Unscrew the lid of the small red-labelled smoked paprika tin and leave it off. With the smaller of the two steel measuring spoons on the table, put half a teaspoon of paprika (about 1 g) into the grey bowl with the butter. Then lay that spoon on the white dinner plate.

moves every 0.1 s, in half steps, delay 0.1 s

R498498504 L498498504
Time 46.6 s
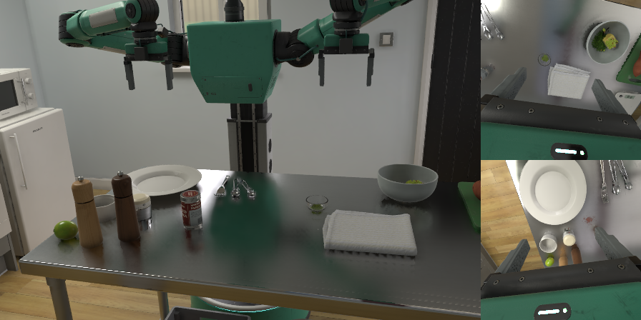C519 R432556571500600500597500474110e363513632 L567553545500600500597500474110e626491618

R501504501501504499500
R507514499507508496500
R517528495519522491500
R529542490532538485497
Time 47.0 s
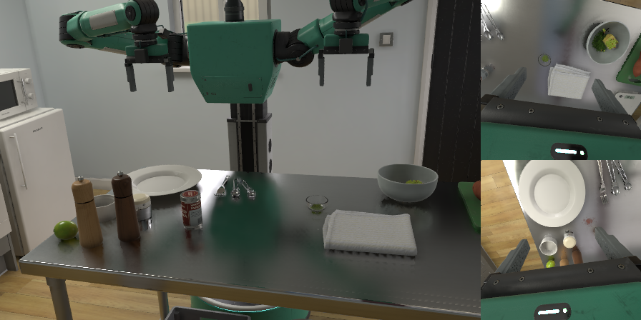C519 R434559571503600506594499467110e365515630 L567553546500600500597500474110e626491618

R539554489542556475500
R545558487550570466500
R546556482547578457500e496574490
R549554480542584451500
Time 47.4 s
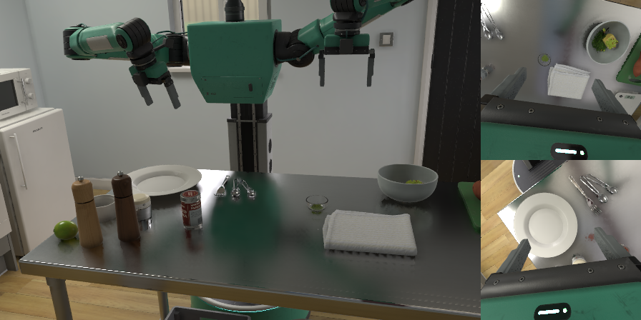C519 R443571567535589530568498427107e367528624 L567554545500600500597500474110e626491618

R547550474529584449500
R544550468521584449497
R543552464511586450500e451586556
R539554459504586451496e455580560
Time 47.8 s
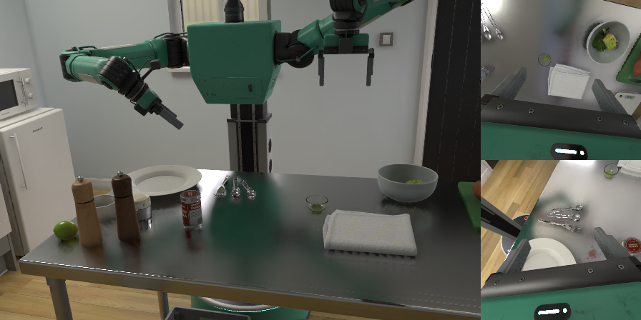C519 R452581561572567515521499402104e361541629 L567553546500600500597500474110e626492618

R535552455495588456500e462570559
R529554452490588463500
R522542461489572473500e487532525
R514528477490548482500e499500501
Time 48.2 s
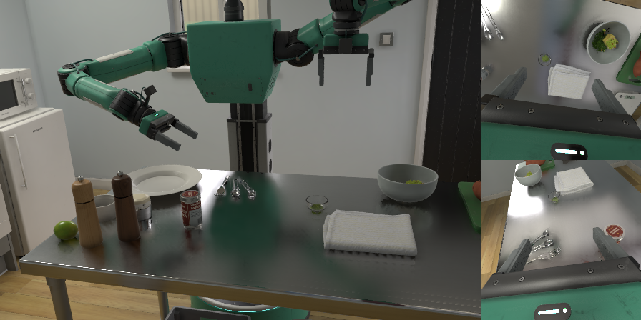C519 R459593551582544464460500409103e353555640 L567553546500600500597500474110e626491618

R511514485491532490500e507458481
R511512488493528493500
R510514491495526494500
R505514490495526494500
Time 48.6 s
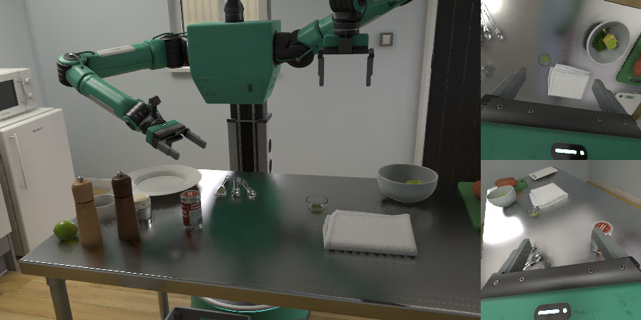C519 R462597547573534441437500422103e357539634 L567553545500600500597500474110e626492618

R504522483493534493500
R503534473490552492500e577466430
R503544465489566494497e576532431
R502556460490578495500e568594438
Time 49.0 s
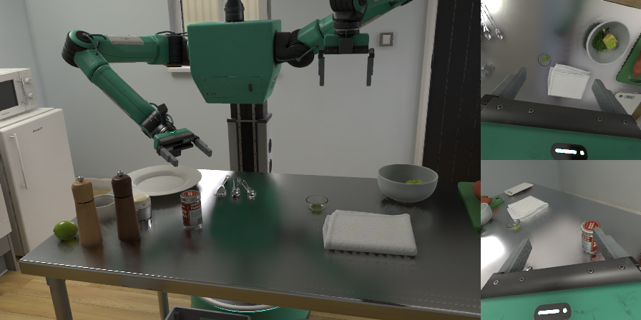C519 R463603542550526417415500448100e371530621 L567553545500600500597500474110e626491618

R502562460492582497500e579622442
R502560463493574498500e593608445
R503554468496560498500e593588456
R504542475497542497500e572568472
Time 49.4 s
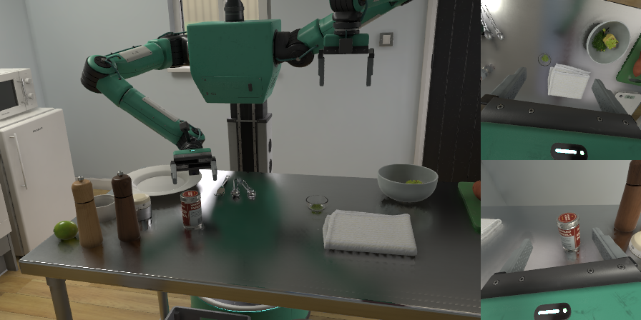C519 R463616533503521402400500497100e389551610 L567554545500600500597500474110e626491618

R504528483499524499500e546544485
R499512493499512499500
R497502500
R500498503500500500500 L497496503
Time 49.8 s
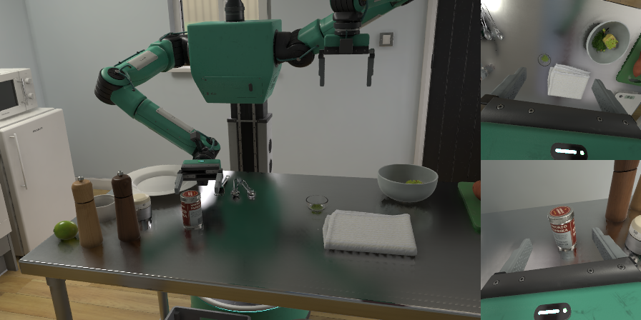C519 R463620531492520402400500509100e394557608 L567553545500600500597500474110e626491618

hold
R500498500
R498502491
R495504483
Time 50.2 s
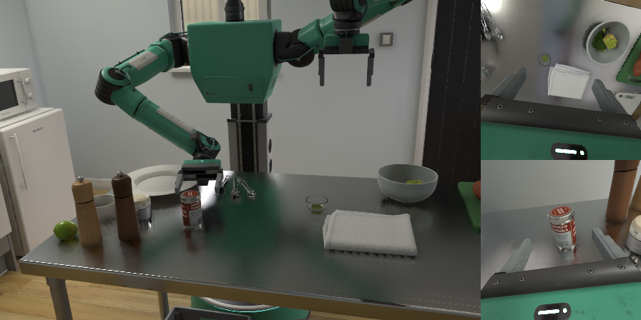C519 R464620530492521402400500508100e395557608 L567553545500600500597500474110e626491618

R493508466
R491512451
R490514444
R491514446
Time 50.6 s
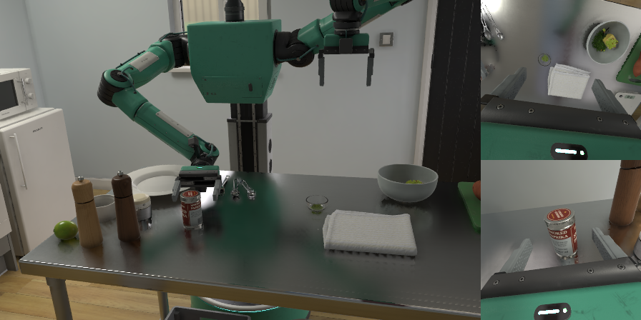C519 R462623520492521402400500508100e398559608 L567553545500600500597500474110e626491618

R494510452e527508491
R493510460e523502493
R496506474e517504495
R497504484
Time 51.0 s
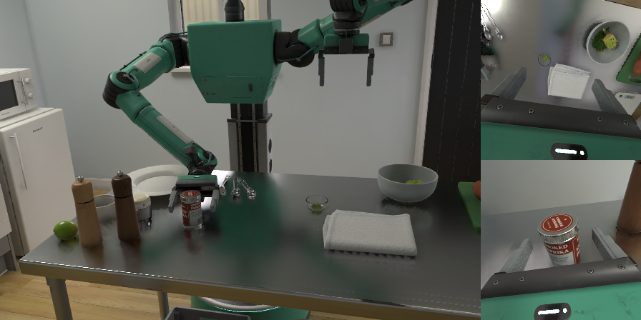C519 R461626511492521402400500508100e402560606 L567554545500600500597500474110e626491618

R499500493
hold
hold
R497498503500500500460
R497498503500500500460
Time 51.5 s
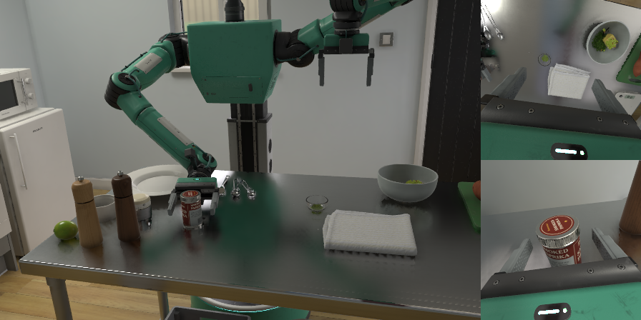C519 R461626510492521402400500508100e403561606 L567553545500600500597500474110e626491618

R497496503500500500460
R500496503500500500460
R500498503500500500460
R500498503500500500460
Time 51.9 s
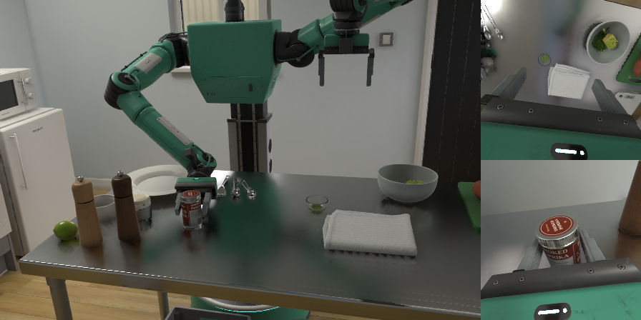C519 R461626510492521403400500508060e402561606 L567553545500600500597500474110e626491618

R497498503500500500490
R497498503500500500490
R497498503500500500490
hold
R500498503
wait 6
R498496504
hold
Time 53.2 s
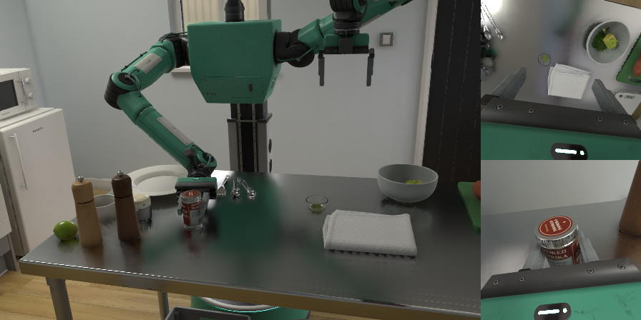C519 R461626510492521403400500508048e402561606 L567553545500600500597500474110e626491618

hold
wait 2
L503498503
L508498503499500501500
L515498505
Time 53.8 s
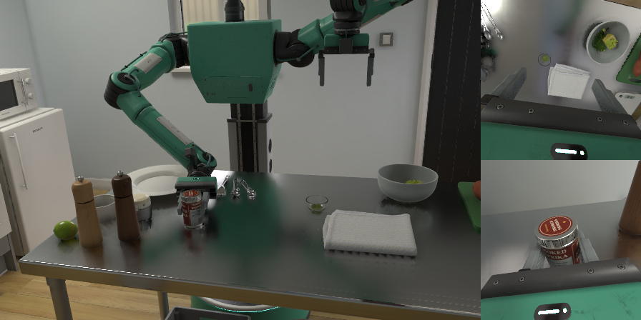C519 R461626510492521403400500508048e402560606 L568553545500600500597500474110e626492619

L522500504498498504500e512506511
L528502504497498506500e515508516
R498498504 L534504504497500508500e520514519
L539506508497500508500e526520523
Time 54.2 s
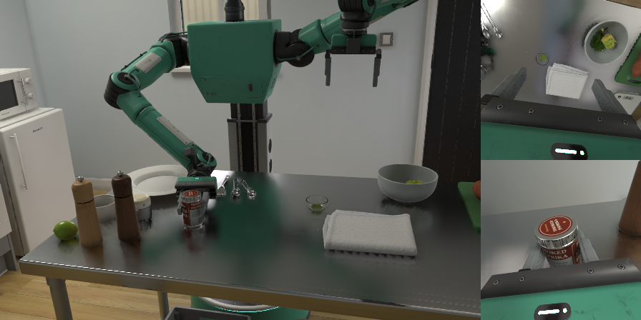C519 R461626510492521403400500508048e402560606 L573554546496600498597503474110e631494623

L542508508497500508500e527524524
L545514508497500511500e530530527
L543520509495500513500e531536528
L542524511495502513500e533542530
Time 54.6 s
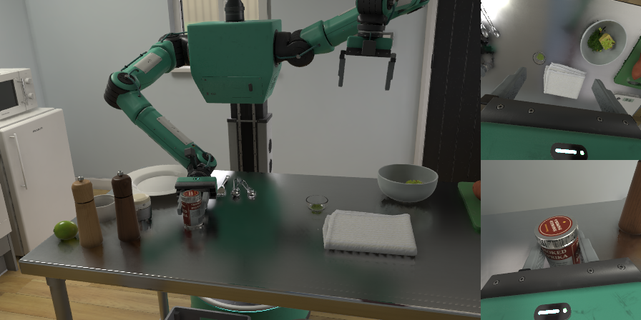C519 R461626510492521403400500508048e402560606 L582557546488599496596510474110e638501630

L539530510495504515500e533550527
L533536510495506518500e531556526
L526544511495508518500e530564524
L515550511493510519500e525570518
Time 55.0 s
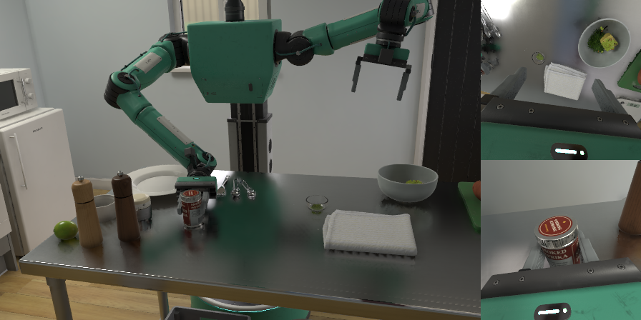C519 R461626510492521403400500508048e402560606 L589563548478597493594519471110e644510635

L502554509493512522500e521574514
L487558506493514522500
L471560504493518522500
L456562502490522522500e505592490
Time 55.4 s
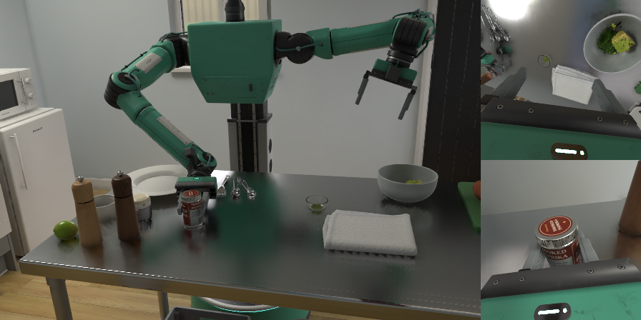C519 R461626510492521403400500508048e402560606 L590575548462592491587532462110e649527639

L441562500489524524500e498600483
L425558498486528523500e487600471
L408552494485534522500e477600456
L397552491483538520500e466600445
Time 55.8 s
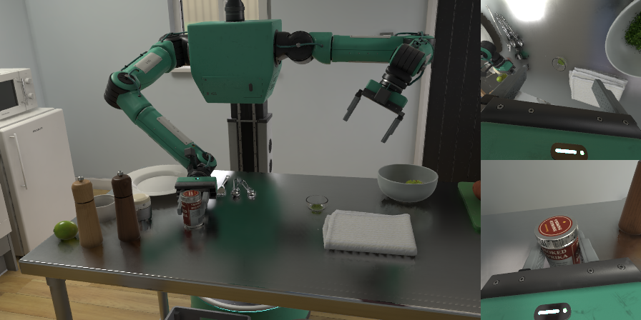C519 R461626510492521403400500508048e402560606 L576589547444582493570542442110e647550634

L392544488481542517500e458588438
L389538487478546514500e450572430
L384534489474550510500e443562425
L383528490474552507500e437550422
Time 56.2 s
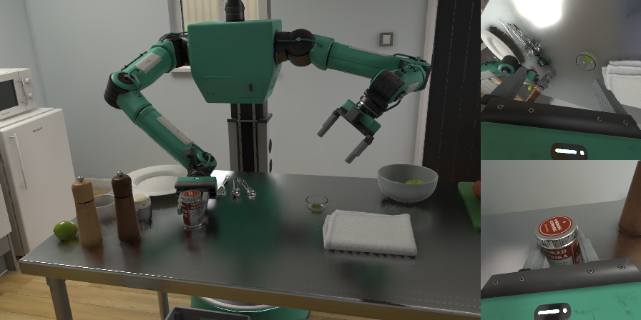C519 R461626510492521403400500508048e402560606 L554599543434575502542539418110e638565620

L383524493471554504500e432532416
L381518494470558503500e428518414
L386514496467558500500e423508416
L390508497466560498500e420498418
